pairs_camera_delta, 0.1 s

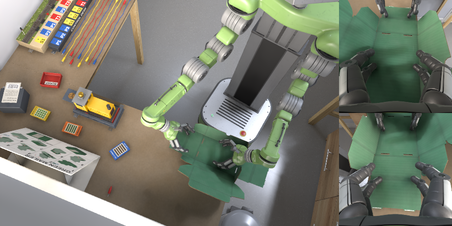R 88 138 1493, 70 48 53, -33 87 -36, 88, tips 19 -52 147, 18 52 146, -18 45 147, -18 -41 147. L 249 199 1471, -71 2 70, 33 -87 36, 91, tips 18 53 147, 18 -54 146, -18 -54 146, -18 51 146. Base. Camera 2281, 2 -38 -92

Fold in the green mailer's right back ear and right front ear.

R: position x=-12 y=-5 z=+9 rotation rx=+0.3 ry=-1.0 rz=-1.0 grip=-1 thumb thumb_x=+0 thumb_y=+0 thumb_z=+0 index index_x=+0 index_y=-1 index_z=+0 middle middle_x=+0 middle_y=-1 middle_z=+0 ring ring_x=+0 ring_y=-1 ring_z=+0 | L: position x=-9 y=-6 z=+10 rotation rx=+0.1 ry=-0.4 rz=-0.9 thumb thumb_x=+0 thumb_y=-1 thumb_z=+0 index index_x=+0 index_y=+1 index_z=+0 middle middle_x=+0 middle_y=+0 middle_z=+1 ring ring_x=+0 ring_y=+3 ring_z=+1 | base forward=+0 left=+0 turn_left=+0.0
